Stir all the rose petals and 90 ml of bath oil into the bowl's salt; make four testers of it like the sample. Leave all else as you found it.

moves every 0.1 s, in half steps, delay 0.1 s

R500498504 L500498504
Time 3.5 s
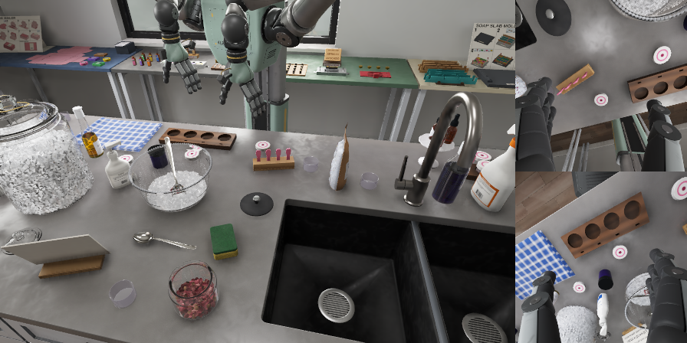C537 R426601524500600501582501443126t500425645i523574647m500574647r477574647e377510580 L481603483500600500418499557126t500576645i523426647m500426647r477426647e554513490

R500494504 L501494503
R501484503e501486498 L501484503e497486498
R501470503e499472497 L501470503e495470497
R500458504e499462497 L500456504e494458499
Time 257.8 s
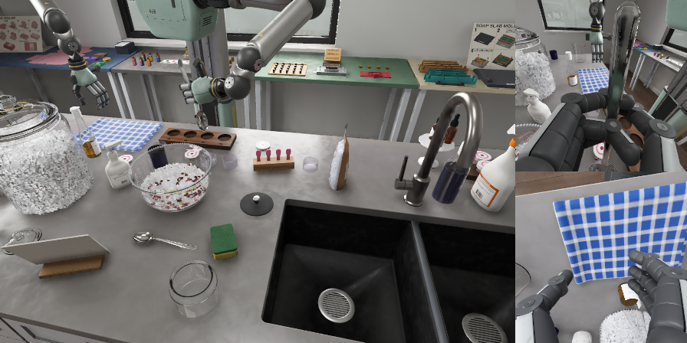C537 R324629550500600500597500474078t500450645i523546647m500546647r477547647e279525599 L434591488417527548551501586000t500524639i523524614m500522579r477528608e537535515

L446494406498496499500e443504432
L446500406498496499500e438502436
L450510415497494498500e438504443
L454524429497494498500
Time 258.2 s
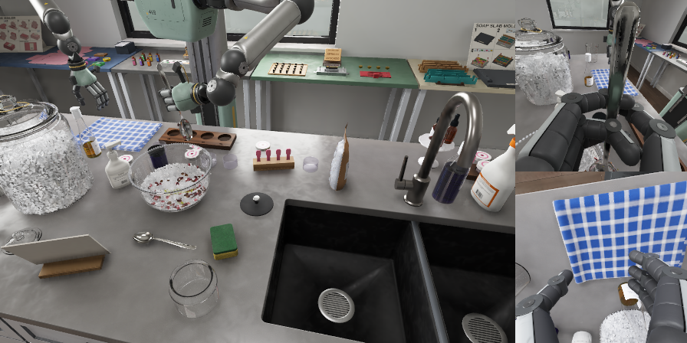C537 R323629549500600500597500474078t500450645i523546647m500546647r477547647e279526599 L423592466416529546548501588000t500524639i523524614m500522579r477528608e524536501

L455552446497496498500
L457576459
L458588461498496499500
L462590462
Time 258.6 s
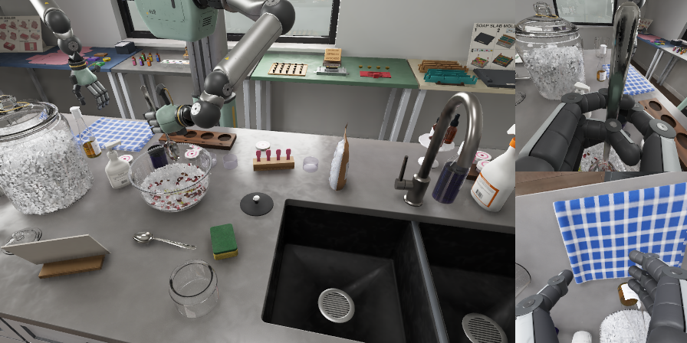C537 R324629550500600500597500474078t500450645i523546647m500546647r477547647e279525599 L414606455415530544547502588000t500524639i523524614m500522579r477528608e509544491

L472582472498498499500
L483572485497498498500
L495564497494498494500
L502558501493498489500
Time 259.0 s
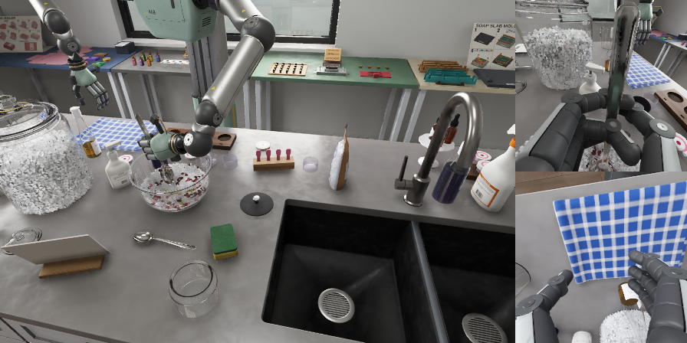C537 R323629549500600500597500474078t500450645i523546647m500546647r477547647e278525599 L409623450416532543546503589000t500524639i523524614m500522579r477528608e497553487

L502542504488500481500
L501530503482500471500
L502526501480500467500
L505528503480500467500e488460488
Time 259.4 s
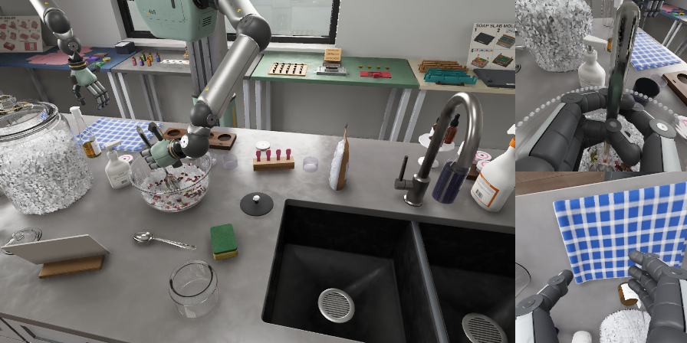C537 R324629549500600500597500474078t500450645i523546647m500546647r477547647e279525599 L410632450423552538546504588000t500524639i523524614m500522579r477527608e495548485

L506528501479500469500e483460485
L511528497479500469500
L515530495480500467500
L516530493480502467500
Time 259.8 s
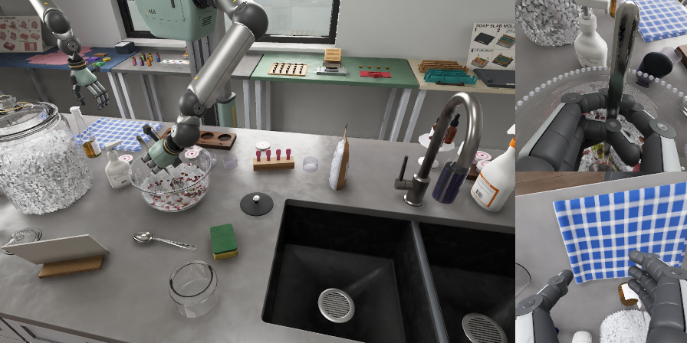C537 R323629549500600500597500474078t500450645i523546647m500546647r477547647e279525599 L411639449436571530547506588000t500524639i523524614m500522579r477527608e493542484

L518524492479502469500
L521514492479500469500e482482492
L519494491480500467500e481476493
L512478495480500467500e478470494
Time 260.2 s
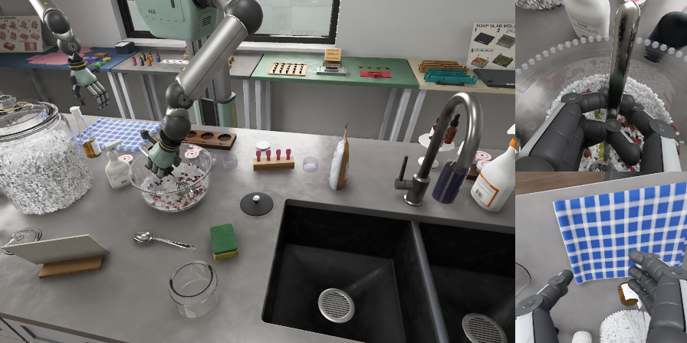C537 R323629549500600500597500474078t500450645i523546647m500546647r477547647e279525599 L416644446457589516549508587000t500524639i523524614m500522579r477527608e489536482

L499462502480502467500e472468493
L489454510480502467500e466468491
L480448514480500467500
L478446517480500470500
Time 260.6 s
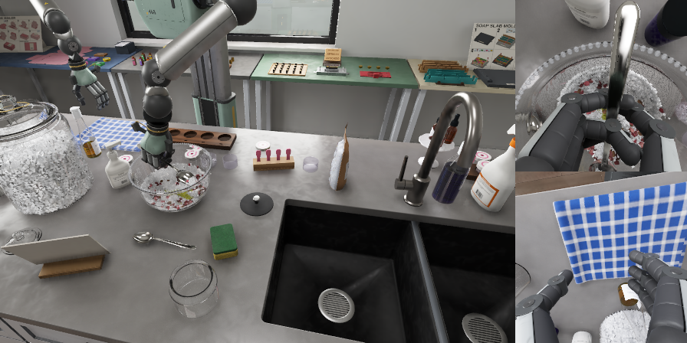C537 R324629549500600500597500474078t500450645i523546647m500546647r477547647e279525599 L415637446477597504551509585000t500524639i523524614m500522579r477527608e486530481

L483448525480502470500
L490452536482502471500
L505466563486506480500
L518480592493510489500e505478503
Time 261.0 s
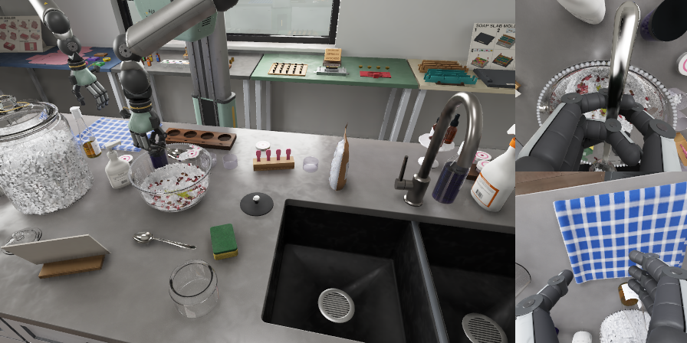C537 R323629549500600500597500474078t500450645i523546647m500546647r477547647e279525599 L413626455499600490555509583000t500524639i523524614m500522579r477527608e476520480

L526490606496512495500e516482505
L525496607498510499500
L524498606503510499500
L522498605503512499500
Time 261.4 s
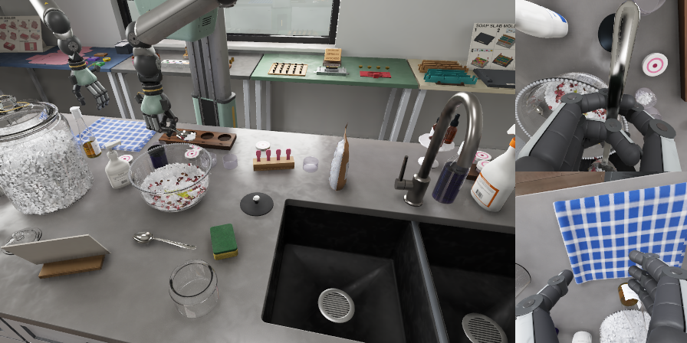C537 R324629550500600500597500474078t500450645i523546647m500546647r477547647e279525599 L417625478500599489562509578000t500524639i523524614m500522579r477527608e481518481

L522500605500512500500e496500500
L522502605500510500500e488500497
L521520598502510501500e480516495
L518548585503508502500
